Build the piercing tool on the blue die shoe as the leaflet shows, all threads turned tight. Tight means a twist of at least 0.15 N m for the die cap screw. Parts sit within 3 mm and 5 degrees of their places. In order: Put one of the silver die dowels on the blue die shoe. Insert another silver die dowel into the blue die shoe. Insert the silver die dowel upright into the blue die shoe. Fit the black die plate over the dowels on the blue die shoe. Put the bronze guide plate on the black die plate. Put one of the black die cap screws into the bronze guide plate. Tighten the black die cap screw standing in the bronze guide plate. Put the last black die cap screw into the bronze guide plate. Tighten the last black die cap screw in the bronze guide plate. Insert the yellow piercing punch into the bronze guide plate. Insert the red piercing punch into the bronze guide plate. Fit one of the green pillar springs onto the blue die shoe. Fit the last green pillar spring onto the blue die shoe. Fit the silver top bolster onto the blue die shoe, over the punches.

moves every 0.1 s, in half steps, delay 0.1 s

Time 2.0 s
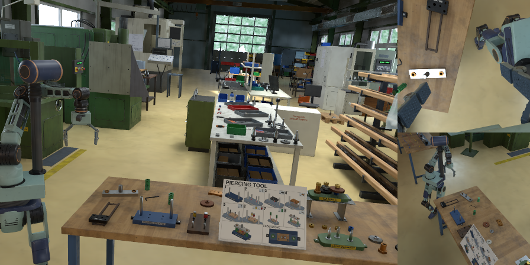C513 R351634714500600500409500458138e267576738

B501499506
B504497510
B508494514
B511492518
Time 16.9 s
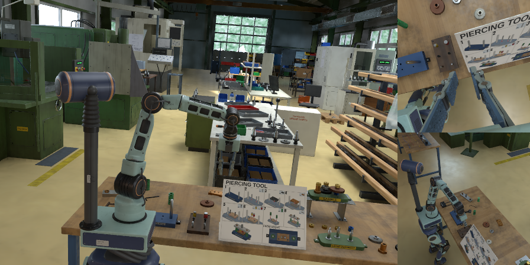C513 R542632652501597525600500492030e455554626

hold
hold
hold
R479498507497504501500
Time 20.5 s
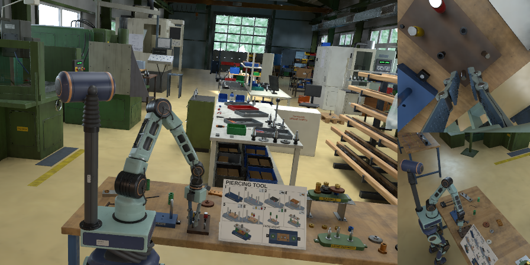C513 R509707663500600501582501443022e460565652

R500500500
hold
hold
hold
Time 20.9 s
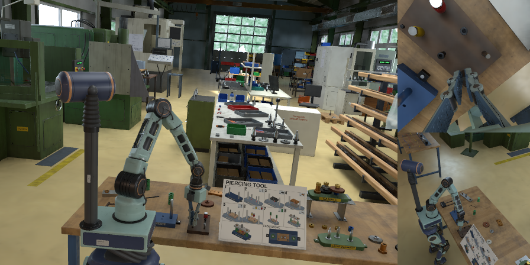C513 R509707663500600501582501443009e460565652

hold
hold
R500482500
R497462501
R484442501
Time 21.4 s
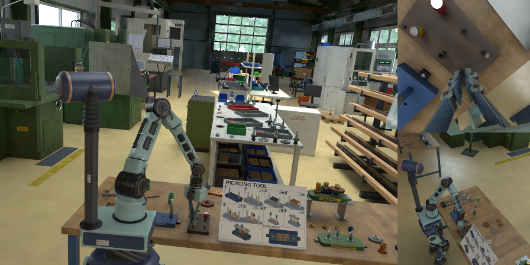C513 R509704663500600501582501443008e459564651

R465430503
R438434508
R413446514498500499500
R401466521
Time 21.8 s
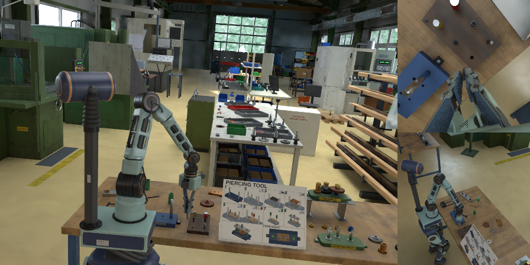C513 R498690664500600501582500443008e448556638

R398478526
R398488535
R399496544
R403506553
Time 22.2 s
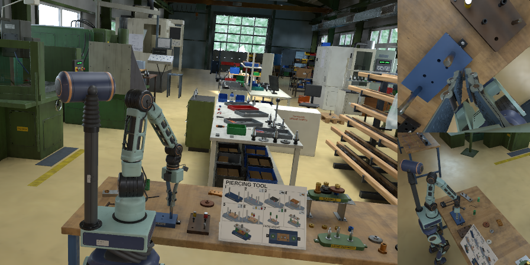C513 R476686670501600500583499444008e442552621

R409514558502500501500
R417528562
R427540558
R450548543
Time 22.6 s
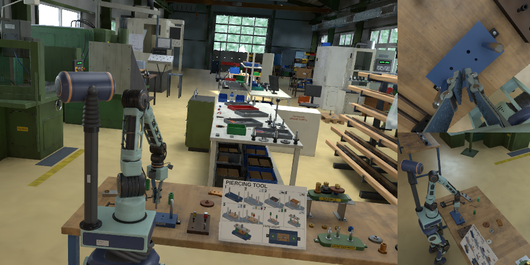C513 R457690682501600500583499444008e437553627

R474548525e470522561
R490530511
hold
R502500501
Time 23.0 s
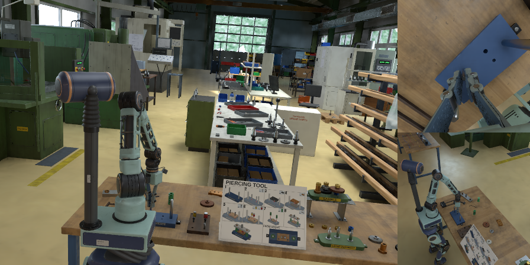C513 R451698687501600500583500444009e430557639

hold
hold
hold
R497504496
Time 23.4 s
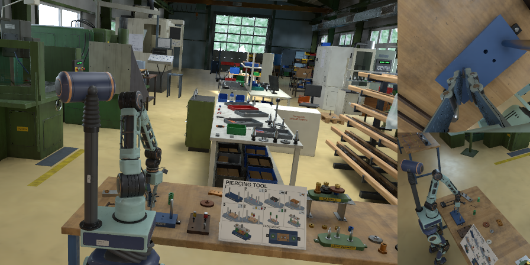C513 R452698687500600501583500444009e430557639

R496506494499500502500
R497508492
R499508493
R500508496
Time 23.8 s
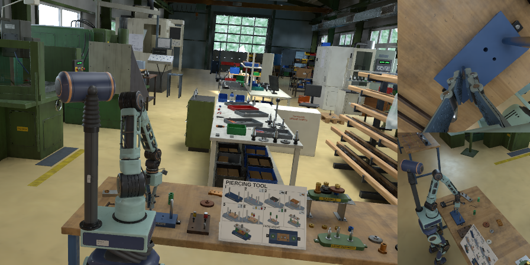C513 R451700685500600500583500444009e430557640

R499508497
R500510500
R500510500
R500510500
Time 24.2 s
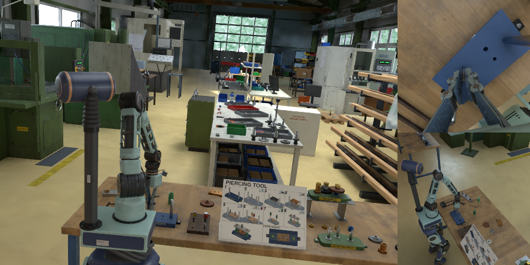C513 R451701685499600500583501444008e430558641

R500512500
R499500502
hold
hold
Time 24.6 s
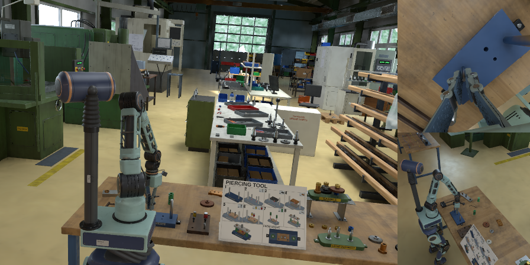C513 R451701685500600500583501444008e430558641

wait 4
R501502498
R501504498
R500506500
hold
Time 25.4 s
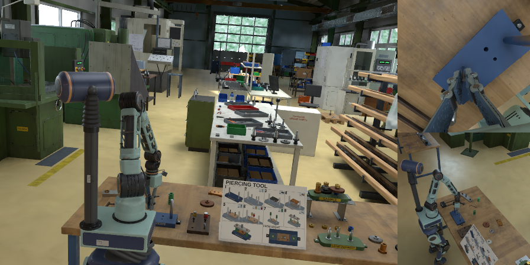C513 R451701685499600501583501444008e430558641

hold
R501506498
hold
R498504499
hold
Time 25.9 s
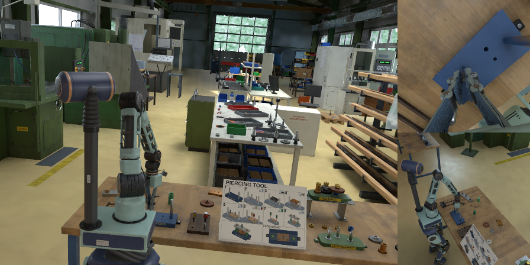C513 R451701685499600501583501444008e430558641

R499504502
R502506501
hold
R504504502
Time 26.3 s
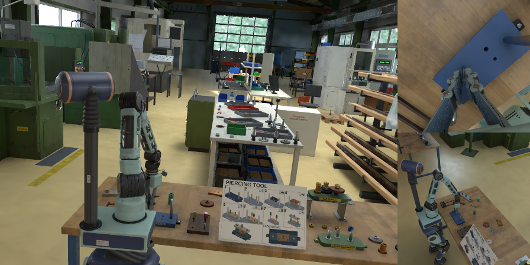C513 R451701685499600500583501444008e430558642

R503504499500502500500
hold
R504506497500500500500
R502506496
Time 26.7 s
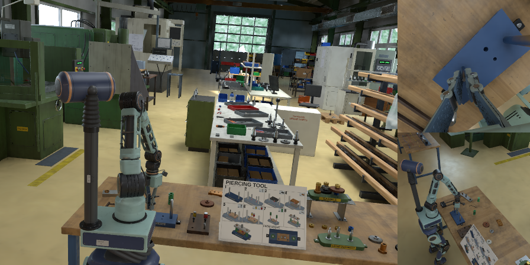C513 R451701685499600501582501443008e431558642

R498504495
R497506496
R496504500
R500506500
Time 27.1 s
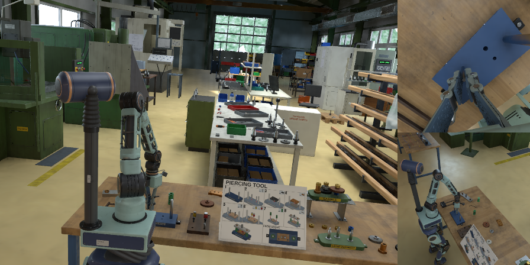C513 R451701685499600501582501443008e431558641

hold
R503504499
R501504498
hold
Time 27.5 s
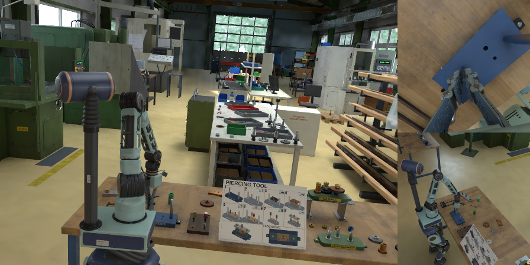C513 R451701685499600500582501443008e431558641

R500506500
R498506504
R499506506
R499504506
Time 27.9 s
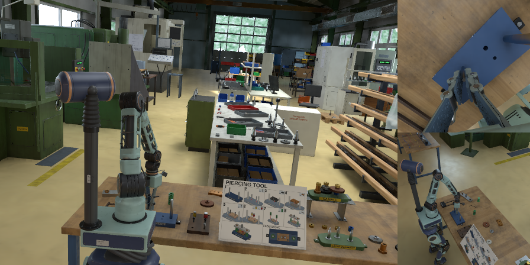C513 R451701685499600500582501443008e430558641

R500504509
R500504509
R502506505
hold
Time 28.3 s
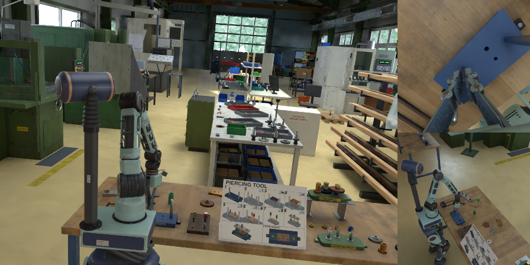C513 R451701686499600499582501443008e430558642

R505504504
R506504505
R507504503
R504504500
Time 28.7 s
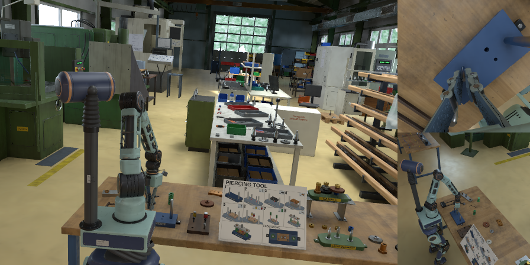C513 R451701686499600500582501443008e431558642

R504504497
R503506495
R501506494
R499504493
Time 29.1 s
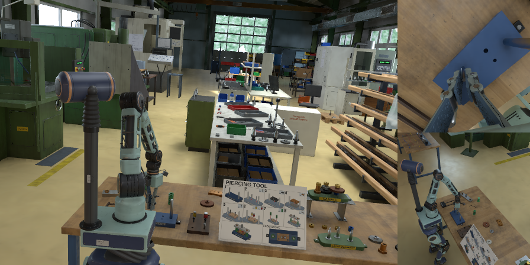C513 R452701686499600501582501443008e431558642

R497504492
R497506492
R496506494
R495506496
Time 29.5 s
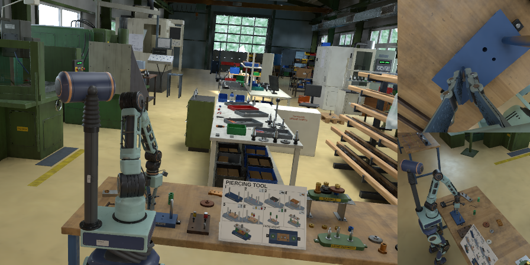C513 R451701685499600501582501443008e431558641

R495504497
hold
R500504500
hold
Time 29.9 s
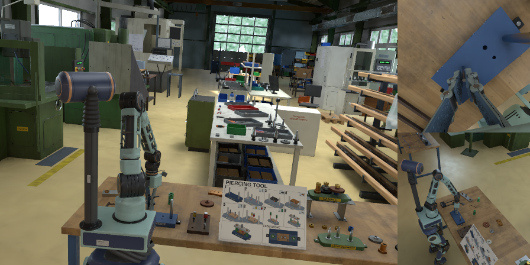C513 R451701684499600500582501443008e431558641

R502506501
R502508501
hold
R502506501
hold
R500504500
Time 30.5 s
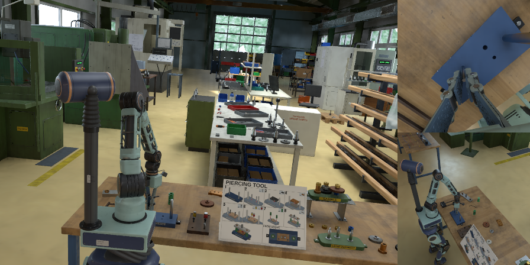C513 R451701684499600500582501443008e431558641

hold
R501506503
R500504504
R498504504
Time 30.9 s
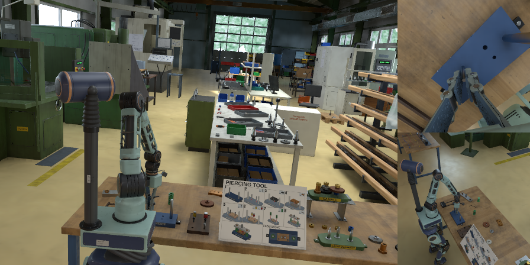C513 R451701684499600500582501443008e431558641

R497504505
hold
R497506507
R496504509
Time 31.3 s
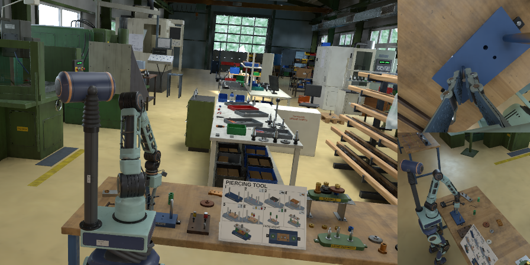C513 R450701685499600499582500443008e430558642

R497504512
R497504510
hold
R501504503
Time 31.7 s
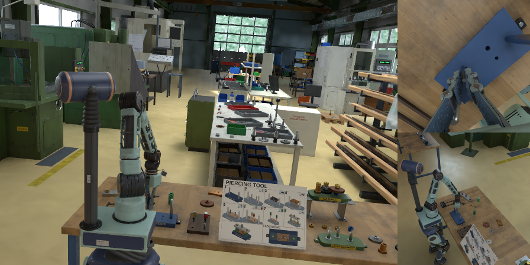C513 R450701686499600500582501443008e430558642

R503504504
R505504504
hold
R505506504
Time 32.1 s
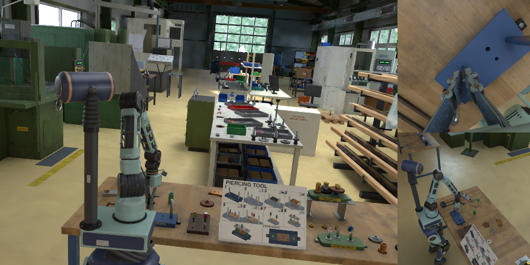C513 R450701686499600500582501443008e430558642

R505504503
R506504501
R506506501
hold
